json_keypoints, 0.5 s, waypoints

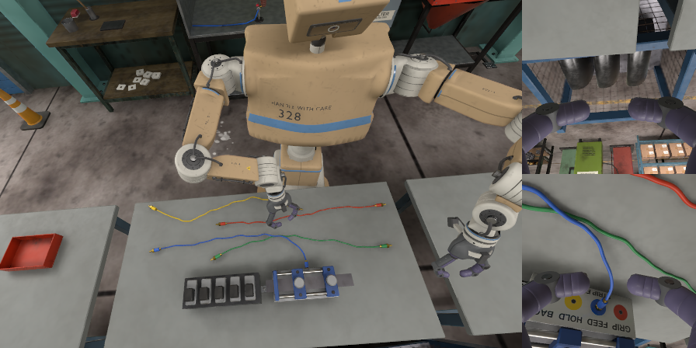R 346 -60 96, 32 23 -92, -55 83 2, 28, tips 0 -23 130, 0 22 131. L 520 383 256, 44 5 -90, -11 99 0, 29, tips 0 23 130, 0 -22 131. Base. Camera 638 -77 963, -50 -9 -86, -8 100 -6
{"right": {"points": [307.7, -87.4, 206.5, 359.2, -80.0, 95.7, 332.6, -40.0, 96.4], "thumb": [0.0, -22.9, 129.6], "index": [0.0, 21.7, 130.7]}, "left": {"points": [467.3, 376.8, 363.8, 516.9, 407.1, 256.1, 522.4, 358.6, 256.0], "thumb": [0.0, 22.9, 130.5], "index": [0.0, -22.5, 130.8]}, "base": [0.0, 0.0, 0.000]}

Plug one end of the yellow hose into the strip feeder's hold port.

{"right": {"points": [244.7, -77.6, 198.0, 285.0, -40.4, 88.6, 240.4, -22.7, 88.7], "index": [0.0, 21.9, 130.4]}, "left": {"points": [467.2, 376.8, 363.9, 516.9, 407.1, 256.1, 522.4, 358.7, 256.1], "thumb": [0.0, 23.2, 130.7], "index": [0.0, -22.6, 130.7]}, "base": [0.0, 0.1, 0.000]}
